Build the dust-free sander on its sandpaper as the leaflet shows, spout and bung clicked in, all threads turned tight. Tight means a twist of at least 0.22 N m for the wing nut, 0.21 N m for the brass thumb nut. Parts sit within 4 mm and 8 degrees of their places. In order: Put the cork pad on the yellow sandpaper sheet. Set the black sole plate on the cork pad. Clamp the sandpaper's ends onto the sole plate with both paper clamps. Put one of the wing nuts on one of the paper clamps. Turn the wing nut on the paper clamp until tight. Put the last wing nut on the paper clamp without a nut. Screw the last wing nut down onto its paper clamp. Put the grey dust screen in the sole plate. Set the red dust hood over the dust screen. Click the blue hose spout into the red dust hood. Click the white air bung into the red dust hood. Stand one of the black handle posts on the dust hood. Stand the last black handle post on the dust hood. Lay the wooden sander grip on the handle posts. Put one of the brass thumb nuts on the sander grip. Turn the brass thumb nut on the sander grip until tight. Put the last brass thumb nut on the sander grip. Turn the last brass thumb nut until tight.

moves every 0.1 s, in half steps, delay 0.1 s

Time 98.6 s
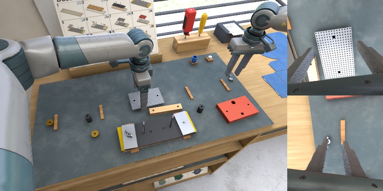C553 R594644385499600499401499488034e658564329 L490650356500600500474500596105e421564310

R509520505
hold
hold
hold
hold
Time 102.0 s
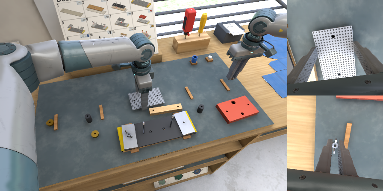C553 R593648383501600500403501475014e657566329 L491654357500600500474500596087e422567310

R374478394498440499500e454498537
R366484386498436499500
R366484386498434499500
R364484385498434499500
R364484385498434501500
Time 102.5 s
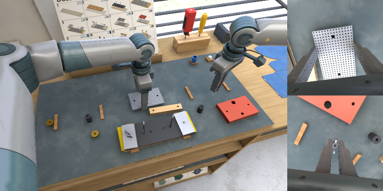C553 R566644361501600501424501435014e648565336 L491654357500600500474500596087e422567310

R364484383498434501500
R366484386498434501500e370506557
R369484389500436500500
R382488401500442500500
R403494415500452500500
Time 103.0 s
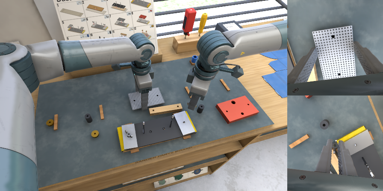C553 R537641337501600501463501407014e623567348 L491654357500600500474500596087e423567310

R437508443498468501500
R465520468498484501500
R487518486499494502500
R497510495
hold
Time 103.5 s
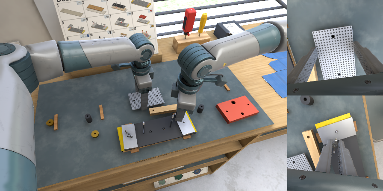C553 R527643328500600500481500402014e607570352 L491654357500600500474500596087e423567310

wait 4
R501500498
hold
hold
R501498498
hold
hold
R507500496
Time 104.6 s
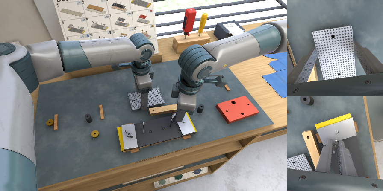C553 R527644328500600500481500402014e607571352 L491654357500600500474500596087e423567310

R516502494
R525506490
R530508490 L501498498
R528508489
R521504491
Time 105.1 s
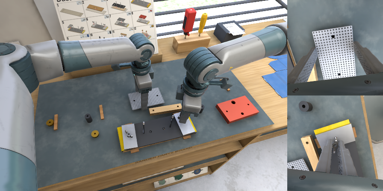C553 R531645327500600500481500402014e611571351 L491654357500600500474500596087e423567310

R512502495
hold
R501504498
R499508498
R499512498
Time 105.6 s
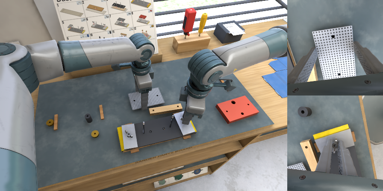C553 R533646326500600500481500402014e614572350 L491654357500600500474500596087e423567310

R501512498
hold
hold
hold
R501502496500548500500
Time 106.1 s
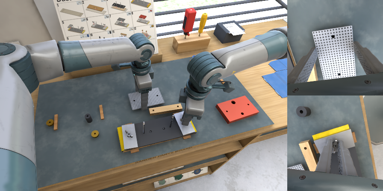C553 R533648326500600500481500402014e614573350 L491654357500600500474500596087e423567310

R499502496500594500500
R499502496500630500500
R499502496500640500500
R499502496500644500500e505534491
R499502498500646500500
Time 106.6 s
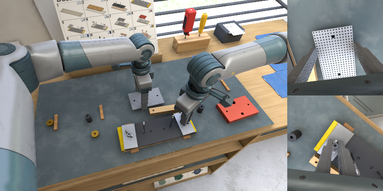C553 R533648326500600500420500440014e614578349 L491654357500600500474500596087e423567310

R499502498500646500500
R499502498500646500500
R499502498499646502500
R499502498499646502500
R499502498500646500500
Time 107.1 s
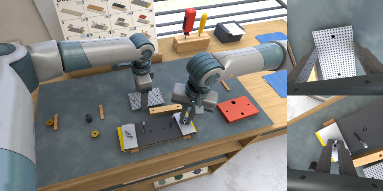C553 R533648326500600500409500542014e614585347 L491654357500600500474500596087e423567310

R501502498500644500500e502536486
R501502498500644500500
R501502498500646500500
R501502498500646500500
R501502498500646500500
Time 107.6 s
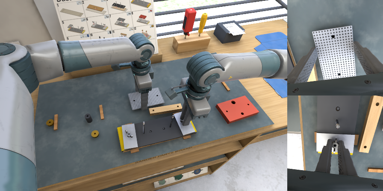C553 R532648326500600500493500600014e614593344 L491654357500600500474500596087e423567310

R501502498500644500500
R501502498500646500500
R501502498500646500500
R502502499500638500532
R501502498500598500500
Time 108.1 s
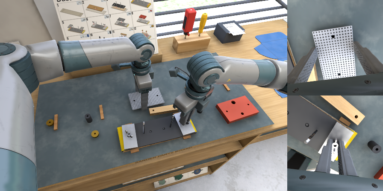C553 R532648327500600500584500555014e613602339 L491654357500600500474500596087e423567310

hold
hold
R499498498502496501500
R499498498502452501500
R499498498500404500500
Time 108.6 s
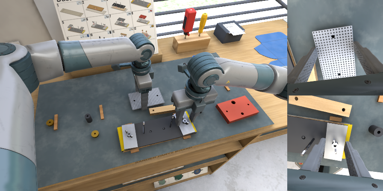C553 R533649326500600500596500528046e612607337 L491654357500600500474500596087e423567310

R501496498500368500500
R501498498500354500500
R501498496500350500500
R501498496500350500500
R499498496500350500500
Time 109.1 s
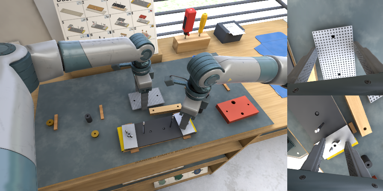C553 R533649326500600500531500595046e614599341 L491654357500600500474500596087e423567310

R499498496500354500500
R501498498500356500500
R501498498500356500500
R501498498498356499500
R501498498498356499500
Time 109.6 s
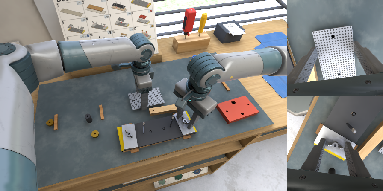C553 R533649326500600500430500572046e615590345 L491654357500600500474500596087e423567310

R501496498500356500500e496454515
R501498498500356500461
R501498498500386500500
R501498498500432500500
hold
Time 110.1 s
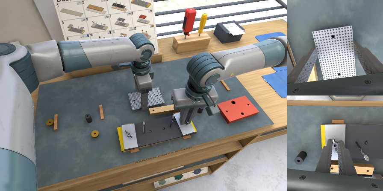C553 R533648326500600500402500482014e614581348 L491654357500600500474500596087e423567310

hold
R501498498500528500500
R501498498500576500500
R501498498500616500500
R501498498500636500500
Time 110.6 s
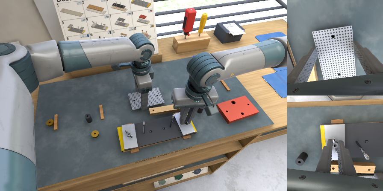C553 R533648326500600500400500500013e615582348 L491654357500600500474500596087e423567310

R501498498500642500500
R501498498500644500500
R501498498500644500500
R501498498500644500500
R499498498500644500500
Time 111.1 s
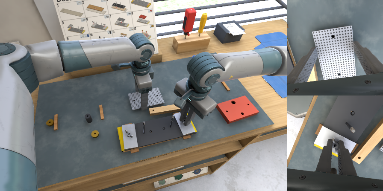C553 R533648326500600500451500587013e615590345 L491654357500600500474500596087e423567310

R499498498500646500500
R499498498500650500500
R501498498500650500500
R501498498500652500500e495540482
R501498498500652500500
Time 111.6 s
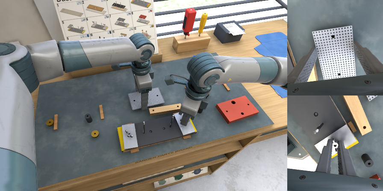C553 R533649326500600500555500584013e614599341 L491654357500600500474500596087e423567310

R501498498500636500533
R499498496500592500500
R499498496
hold
hold
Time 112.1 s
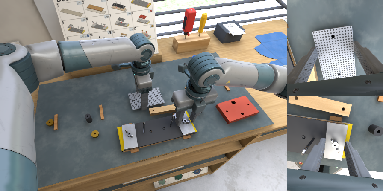C553 R533649326500600500597500525046e613606338 L491654357500600500474500596087e423567310

hold
R499498498500450500500
R499498498500400500500
R501498498500364500500
R501498498500352500500
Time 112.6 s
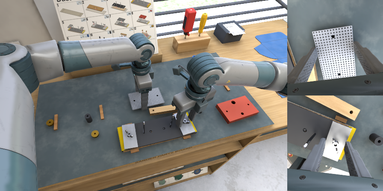C553 R533649326500600500583500556046e613604339 L491654357500600500474500596087e423567310

R501498498500350500500
R501498498500350500500
R501498498499352502500
R499498498499354502500
R501498498500356500500
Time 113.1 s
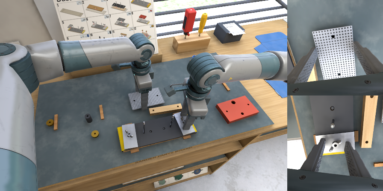C553 R533649326500600500487500599046e614595343 L491654357500600500474500596087e423567310

R501498498500356500500
R501498498500356500500
R501498498500356500500
R501498498500356500500
R499496498500356500460e494456515
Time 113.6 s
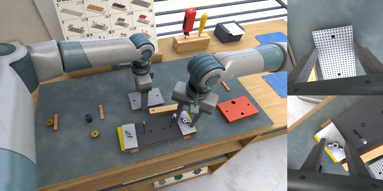C553 R533649326500600500407500536046e615587346 L491654357500600500474500596087e423567310

R499498498501386498500
R499498498501432498500
hold
R501498498
R501498498500528500500
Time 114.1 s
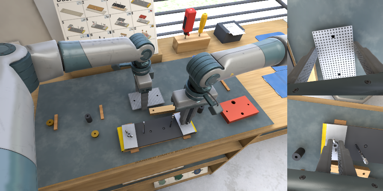C553 R533649326500600500403500476013e614580348 L491654357500600500474500596087e423567310

R501498498500576500500
R501498498500616500500
R501498498500636500500
R501498498500642500500
R501498498500644500500
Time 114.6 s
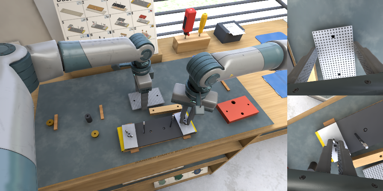C553 R533649326500600500408500540013e614585347 L491654357500600500474500596087e423567310

R501498498500644500500
R501498498500644500500
R501498498500644500500
R501498498500646500500
R499498496500648500500
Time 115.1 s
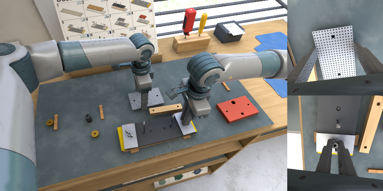C553 R533649326500600500491500600013e615593344 L491654357500600500474500596087e423567310

R499500496500650500500
R499500498500652500500
R499500498500652500500
R501500498500638500533
R501500498500592500500
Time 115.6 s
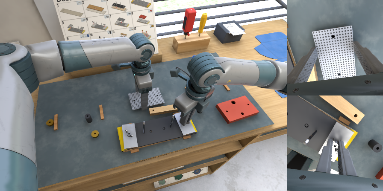C553 R533649326500600500586500552013e613603339 L491654357500600500474500596087e423567310

hold
R499498498
R499498498502488501500
R499498498500442500500
R499498498500394500500
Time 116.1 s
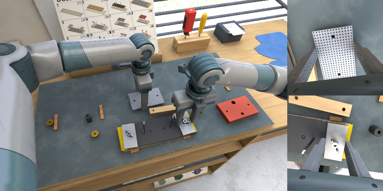C553 R533649326499600500596500529046e613607337 L491654357500600500474500596087e423567310

R501496498500364500500
R501498498500352500500e510446525
R501498498500350500500
R501498498500350500500
R499498498500352500500
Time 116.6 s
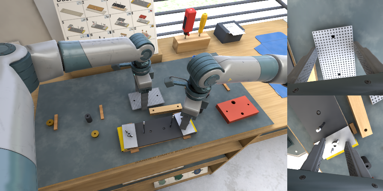C553 R533649326500600500527500596046e614598342 L491654357500600500474500596087e423567310

R499496498500354500500
R499496498500356500500
R501498498500356500500
R501498496498356499500
R501498498498356499500
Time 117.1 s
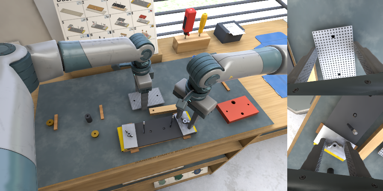C553 R533649326500600500427500569046e614589345 L491654357500600500474500596087e423567310

R501498498500356500500
R501498498500360500460
R501498498500394500500
R501498498500440500500
hold
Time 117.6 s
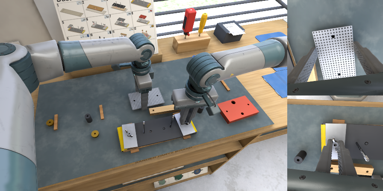C553 R533649326500600500402500480013e614582348 L491654357500600500474500596087e423567310

hold
hold
hold
R499498498500548500500
R499498498500596500500e502518494
R499498498500630500500
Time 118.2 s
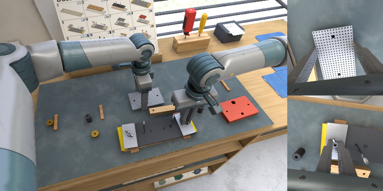C553 R533649326500600500402500481013e614582348 L491654357500600500474500596087e423567310

R499498498500640500500
R499498498500642500500
R499498498500644500500
R499498498500644500500
R499498498500644500500
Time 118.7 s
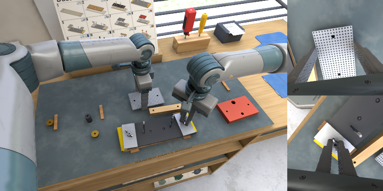C553 R533649326500600500431500573013e615588346 L491654357500600500474500596087e423567310

R499498498500644500500
R499498498502644501500
R499500498502646501500
R499500498502648501500
R499500498500650500500
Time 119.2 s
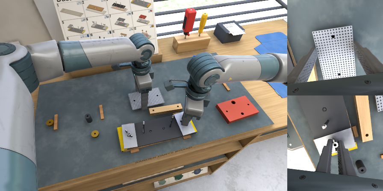C553 R533649326500600500531500595013e614597342 L491654357500600500474500596087e423567310

R499500498500650500500
R499500498500624500533e492534483
R501498498500578500500
hold
R501498498
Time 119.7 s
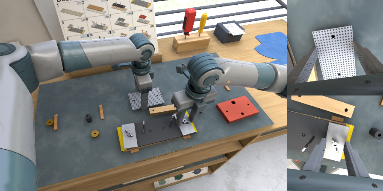C553 R533649326500600500596500529046e613606338 L491654357500600500474500596087e423567310

R501498498502474501500
R499498498502424501500
R499498498500382500500
R499498498500358500500
R501498498500352500500
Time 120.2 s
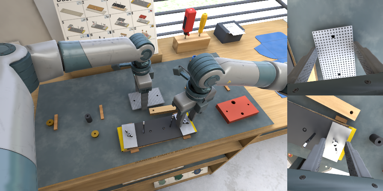C553 R533649326499600500583500556046e613603339 L491654357500600500474500596087e423567310

R501498498500354500500
R501498498500356500500
R499498498500356500500
R501498498500356500500
R501498498500356500500
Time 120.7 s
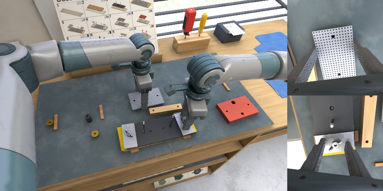C553 R533649326500600500489500599046e615594344 L491654357500600500474500596087e423567310

R501498498500356500500
R501498498500356500500
R501498498500356500500
R499498498500356500500
R499498498500364500460e496460513
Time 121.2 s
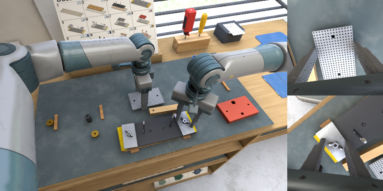C553 R533649326500600500408500538046e615586347 L491654357500600500474500596087e423567310

R499498498500404500500
hold
hold
R501496498501504498500
R501498498501546498500
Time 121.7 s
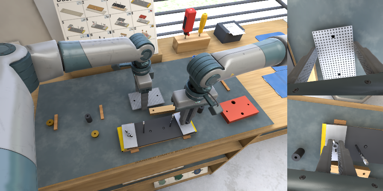C553 R533649326500600500403500476013e614580348 L491654357500600500474500596087e423567310

R501498498500592500500
R501498498500626500500
R501498498500640500500
R501498498500642500500
R501498498500644500500
